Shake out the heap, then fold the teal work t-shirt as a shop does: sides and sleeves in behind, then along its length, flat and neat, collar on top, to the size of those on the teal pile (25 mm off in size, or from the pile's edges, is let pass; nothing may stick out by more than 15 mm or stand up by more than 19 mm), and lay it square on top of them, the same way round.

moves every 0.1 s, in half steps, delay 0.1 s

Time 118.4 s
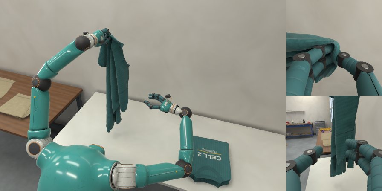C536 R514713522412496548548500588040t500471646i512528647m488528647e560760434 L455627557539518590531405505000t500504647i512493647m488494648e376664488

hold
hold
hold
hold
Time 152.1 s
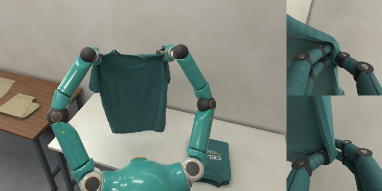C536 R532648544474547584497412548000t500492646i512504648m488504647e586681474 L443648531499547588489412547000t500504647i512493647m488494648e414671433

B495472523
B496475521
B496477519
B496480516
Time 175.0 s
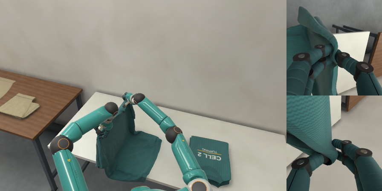C536 R476743559460556573437426523000t500492646i512504648m488504647e548726462 L444742475464593513413462532000t500504647i512493647m488495648e421690407

R513502496 L513500496 B504505500
R515502497 L515500497 B504506500
R515498495 L514498493 B504506500
R516498493 L514498493 B505507500
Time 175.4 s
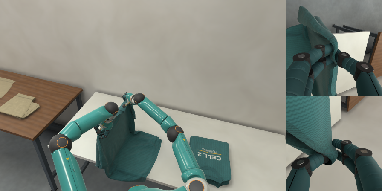C536 R476743559461556573437426523000t500492646i512504648m488504647e550727464 L444742475464593513413462532000t500504647i512493647m488495648e419689409

R517500495 L518500493 B505508500
R519502496e528496504 L520502494 B506508500
R520500494e530496504 L518500491 B506508500
R522498492 L520498492 B507509500
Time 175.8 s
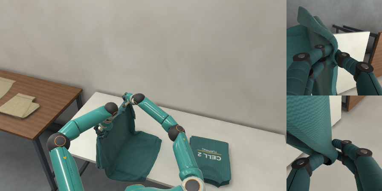C536 R476742559461556573437426523000t500492646i512504648m488504647e552728466 L444742475465593513413462532000t500504647i512493647m488495648e417689410

R524502493 L522502492 B507509500
R522500492 L522500492 B507510500
R524500493 L524500491 B508510500
R526500491 L525500489 B508511500
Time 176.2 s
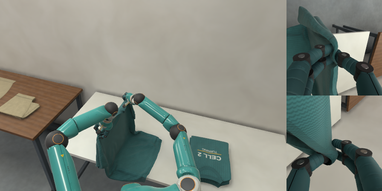C536 R476743559460556573437426523000t500492646i512504648m488504647e554728468 L444742475464593513413462532000t500504647i512493647m488495648e414688412

R526500491 L526500491 B508511500
R526500491 L526500491 B508511500
R528498491 L527498489 B509512500
R530500492 L529500489 B509512500
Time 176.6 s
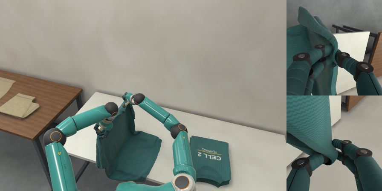C536 R476742559460556573438425523000t500492646i512504648m488504647e556729470 L444742475464593513413462532000t500504647i512493647m488495648e411687415

R529500489 L529500489 B509513499
R531500490 L531500490 B510513500
R531500490500500498500 L531500488 B510513500
R531500490 L529500489 B510513500
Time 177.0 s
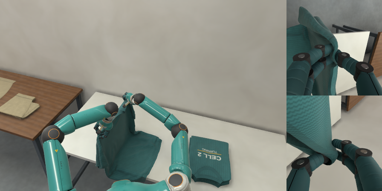C536 R476742559461556573438426523000t500492646i512504648m488504647e557730472 L444742475464593513413462532000t500504647i512493647m488495648e409686419

R533500488 L531500488 B510513500
R533500488 L533500486 B510514500
R533500490 L533500488e519490498 B510514500
R533498490 L531500488 B510514500
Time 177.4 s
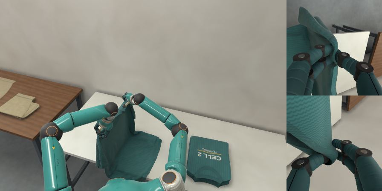C536 R476743559461556573437426524000t500492646i512504648m488504647e557730473 L444742475465593513413462532000t500504647i512493647m488495648e406685422

R533500488 L531498488 B510514500
R533502488 L533500488 B510514500
R533498488 L533500488 B510514500
R533498488e535492487 L533500488 B511514500
